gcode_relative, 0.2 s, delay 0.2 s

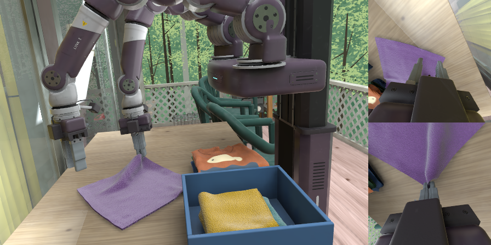R 398 24 51, -8 7 -99, 99 -12 -9, 4. L 549 198 102, -3 5 -100, 66 -74 -6, 36. Base. Camera 302 903 373, -6 -96 -26, -99 8 -8

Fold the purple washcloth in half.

T1 G91 G1 X-0.2 Y9.4 Z0.4 A0.0 B0.0 C0.0 S0.0
M100 (base) -0.1 -8.8 0.0
